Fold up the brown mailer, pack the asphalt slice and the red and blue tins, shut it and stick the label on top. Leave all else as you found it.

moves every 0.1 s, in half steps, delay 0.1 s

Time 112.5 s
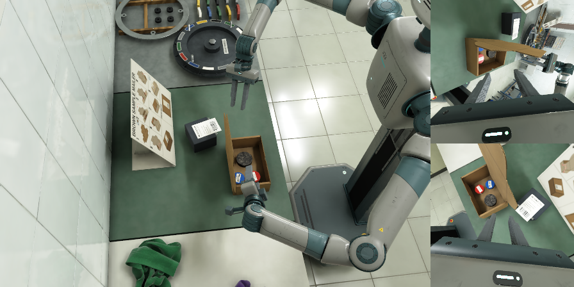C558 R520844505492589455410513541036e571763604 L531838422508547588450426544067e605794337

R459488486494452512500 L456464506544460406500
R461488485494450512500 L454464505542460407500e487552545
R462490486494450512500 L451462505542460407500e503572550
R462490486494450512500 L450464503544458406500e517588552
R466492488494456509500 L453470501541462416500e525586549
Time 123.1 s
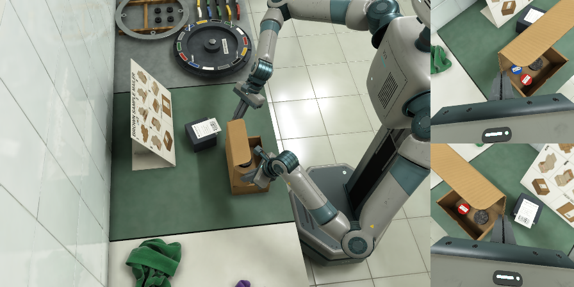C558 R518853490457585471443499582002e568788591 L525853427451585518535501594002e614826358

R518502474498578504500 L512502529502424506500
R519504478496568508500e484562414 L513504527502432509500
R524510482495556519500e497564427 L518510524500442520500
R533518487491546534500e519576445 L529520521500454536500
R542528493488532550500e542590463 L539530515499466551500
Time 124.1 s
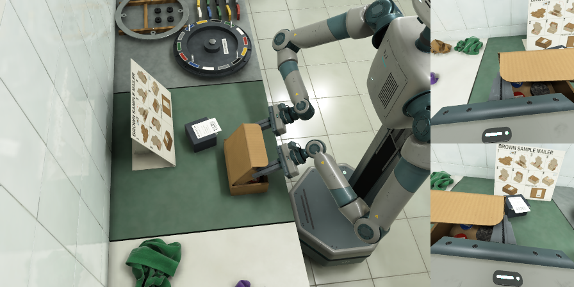C558 R530862486411545493494504600002e577818573 L536862434412545485481496598002e637846374

R530556510498494567500e563566480 L531556501481508565500e558508493
R522540506500496546500e541544481 L521540501487506545500
R515520503500498523500
hold
R504502502
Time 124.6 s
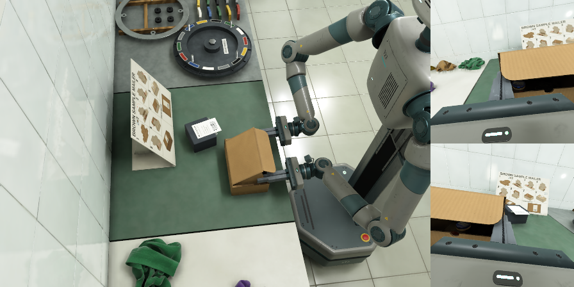C558 R534871487401511489489502599002e588829570 L540871434401510487487498599002e651847372

hold
L503500500497498500540
L503500500499498498540
L501500502499500498540
L500498500500500500540
L502498499500500500540
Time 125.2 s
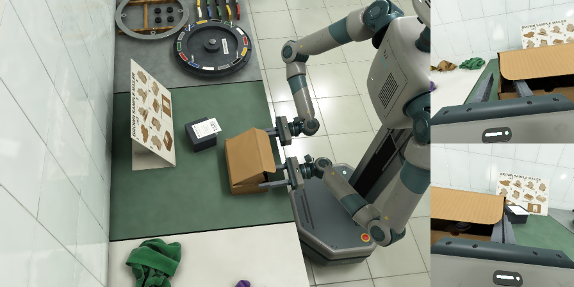C558 R534871487401510489489501599002e588830571 L541871434401511487487499599068e651848372

R503500500500500500500 L502498499500500500521
L503498500
hold
hold
L532498503
L572498508498502501500
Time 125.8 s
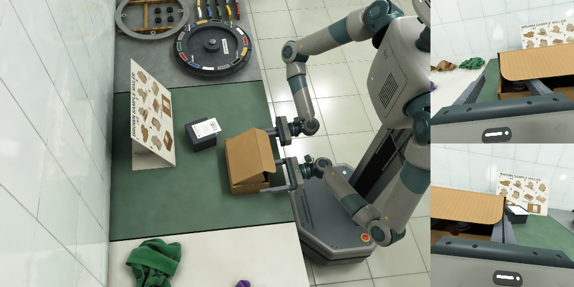C558 R534871487401510489489501599002e588830570 L541871434401511487487499599102e651848372

L605498512e563498484
L614496514497504500500
L592484515
L560466522499502498500
L526436533500500497500
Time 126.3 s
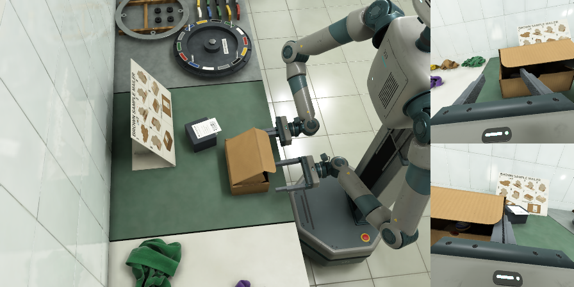C558 R534871487401510489489501599002e588830570 L560870436401511489489500599102e663847369

L501406544501500492500e483514528
L471398548503500480500e454518542
L444406543504500466500e421520555
L418428535505500451500e396520577
L400444531508502438500e360510590
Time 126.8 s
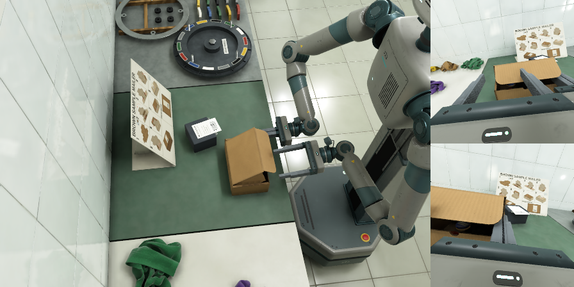C558 R534871487401510489489501599002e588830570 L556853444404524488488500599102e654851378

L395460530509508430500e333492588
L396476529512514427500e322472571
L403490529514522426500e326454553
L409504527518528425500
L414512526522534423500
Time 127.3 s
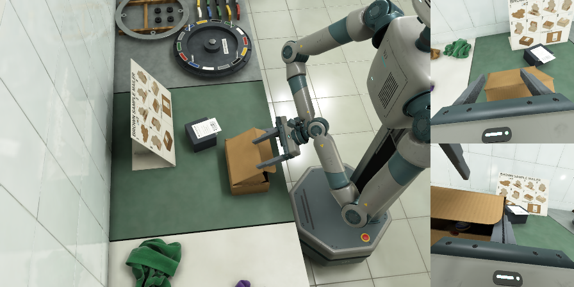C558 R534871487401510489489501599002e588830570 L533847450427568498495498600102e620845393

L418520525526540425500
L423524528529546430500
L432530532537554439500
L442538537545562453500
L456548541554570469500
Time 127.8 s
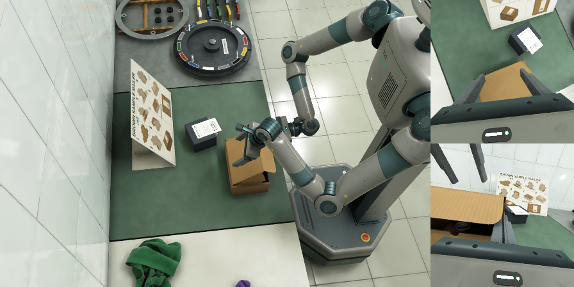C558 R534871487401510489489501599002e588830570 L516853456473592530521475595102e596831396

L472556542559572485500
L485560539560568497500
L504562532550552502500
L520564523535534503500
L528556514518518504500
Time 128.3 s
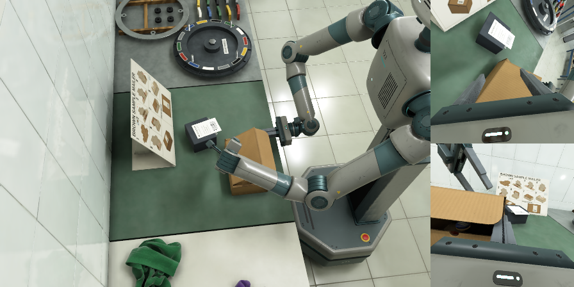C558 R534871487401510489489501599002e588830570 L511863463505575566553442562102e590826398

L528544507
L520526503501502502500
hold
hold
hold
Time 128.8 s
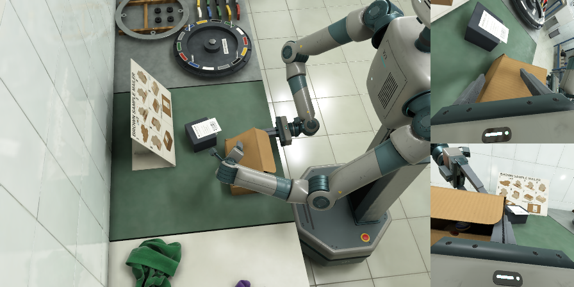C558 R534871487401510489489501599002e588830570 L515871465509570571558438553102e592829399

hold
R503500500499500498528
hold
hold
hold
